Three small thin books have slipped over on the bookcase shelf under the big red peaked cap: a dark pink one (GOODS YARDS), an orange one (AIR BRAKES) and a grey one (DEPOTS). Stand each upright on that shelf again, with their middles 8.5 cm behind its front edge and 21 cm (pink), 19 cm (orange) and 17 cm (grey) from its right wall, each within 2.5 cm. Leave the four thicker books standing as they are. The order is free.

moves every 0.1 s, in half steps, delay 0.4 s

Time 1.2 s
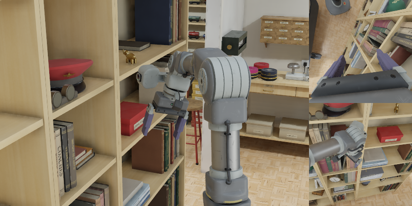C518 R497629570466594508409470473094e534560484

R424516552511528545500
R424516552511530543500
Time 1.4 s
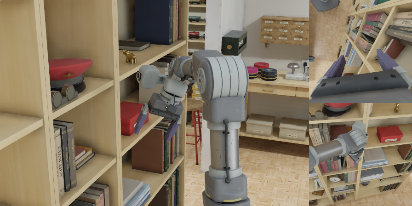C518 R491631575455589513412459478094e534560486

R428514551511532543500
R430514551514532542500
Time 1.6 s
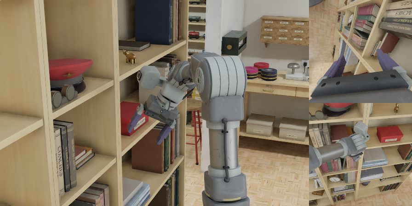C518 R485632579446582519416449483094e533561488

R432512549514532542500
R434512551514534540500
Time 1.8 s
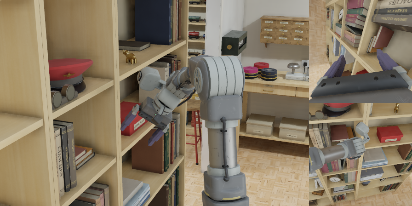C518 R478634583438574526422439488094e532561490

R436510551514534540500
R438510550514534538500
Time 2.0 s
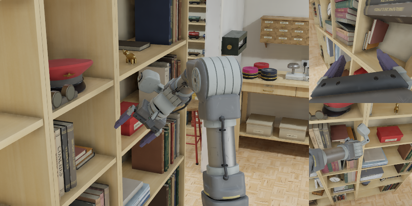C518 R473635587433566533428431492094e531562492

R438510548516534538500
R440510548516534538500
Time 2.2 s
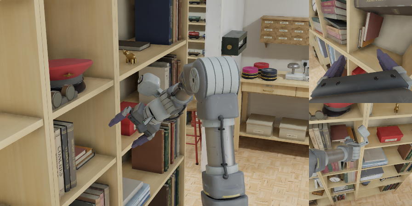C518 R467636591429557542436423495094e530563495

R442508548518534538500
R455506539515530530500
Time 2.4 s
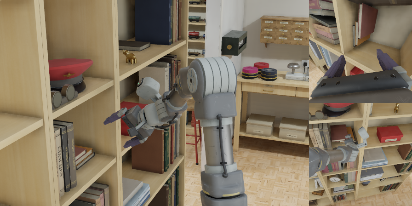C518 R463636594428550548442418498094e530563497

R473504525
hold
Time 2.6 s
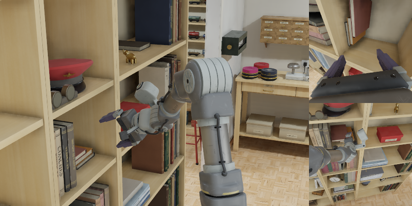C518 R458637598428540556451413499094e528564500

hold
hold
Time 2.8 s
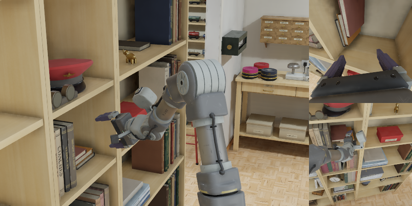C518 R453638603430528566462407499094e522567505

hold
R469508523506504505500
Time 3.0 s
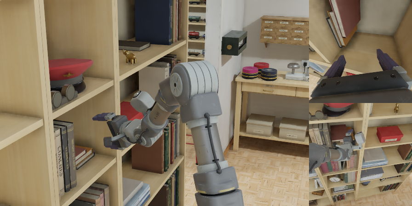C518 R451638604432525569465406499094e520568506

R445514544509508509500
R432520555511510511500
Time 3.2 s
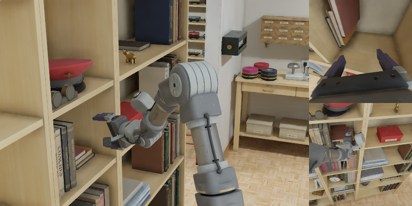C518 R452638604432524569465406499094e520568506

R436518551511508509500
R449518541509508507500e418540517
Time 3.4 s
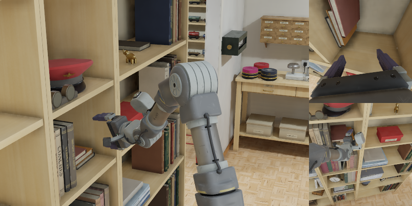C518 R451638605432524570465406498094e520568507

R460514534509508507500e377546485
R467522525e351554462
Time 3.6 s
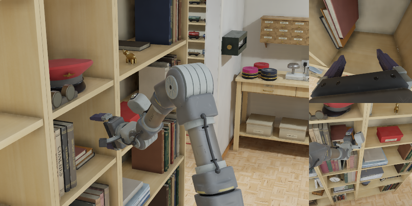C518 R445640609433519572468405496094e515572512

R472534513e348564451
R484532498e365562445
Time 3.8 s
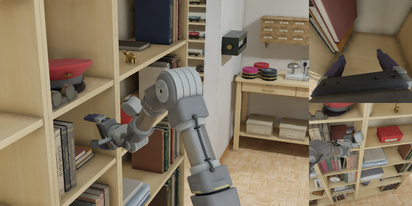C518 R441641613435516574470405495094e510575515

R496522483e384558439
R497522475e393560432
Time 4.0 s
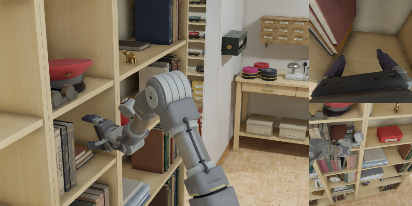C518 R438643616436514575472404494094e499579513

R493518469e402562425
R491492471496500498500e433538432
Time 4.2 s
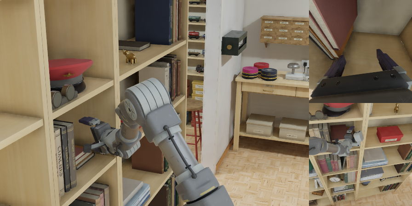C518 R436645617436512576473404492091e488584509

R490462481e478502447
R485448470494488497500e520466468
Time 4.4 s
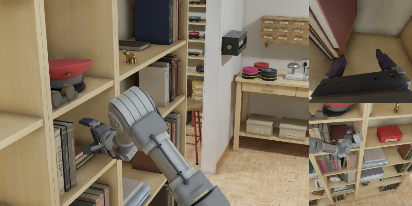C518 R437645616436510576474404490089e479588504

R481446452496472500500e540452484
R482478440498462500500
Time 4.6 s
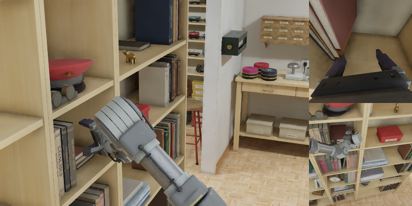C518 R437645613436510576473404490091e472593498

R483516450498460500500
R492534481498478500500
